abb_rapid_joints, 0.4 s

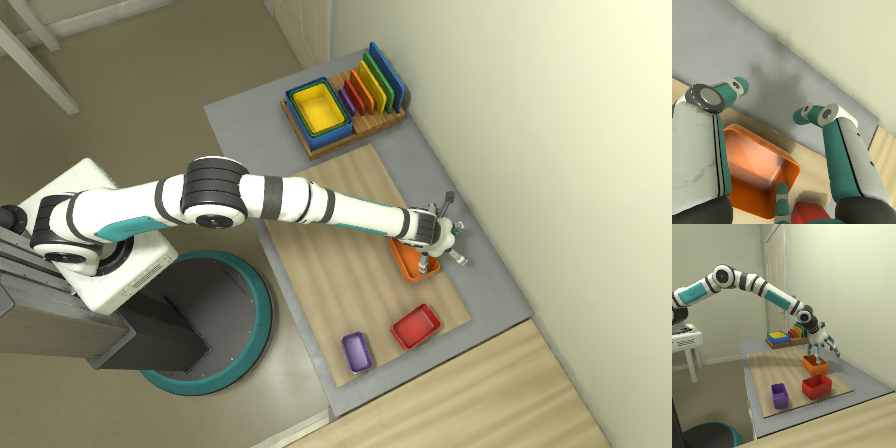R joints 44 58 64 20 32 72, 673 -520 103, 46 -19 -87, -61 -78 -16, 149, tips 0 -74 147, 29 -9 147, 44 61 147, -61 78 142, -96 -27 142. Torso joints 733. Base. Camera 227 -546 1104, 26 23 -94, 71 -71 2
MoveAbsJ [43.6,58.2,63.6,20.5,31.5,71.9], vmax, fine, tool0;
g_MoveTo 149.1;
Set_thumb [0.0,-73.7,146.9];
Set_index [29.5,-9.4,146.7];
Set_middle [44.4,61.0,146.6];
Set_ring [-60.6,77.8,142.4];
Set_little [-96.1,-27.3,141.6];
Set_torso [732.7];
Set_base [0.0,0.0,0.0];

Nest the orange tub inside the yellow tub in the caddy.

MoveAbsJ [42.9,55.6,65.6,19.6,31.9,73.5], vmax, fine, tool0;
g_MoveTo 155.6;
Set_thumb [0.0,-73.8,146.9];
Set_index [29.2,-9.3,146.6];
Set_middle [43.9,60.4,147.0];
Set_ring [-58.5,85.5,139.0];
Set_little [-97.0,-34.9,139.7];
Set_base [0.0,-0.1,0.0];
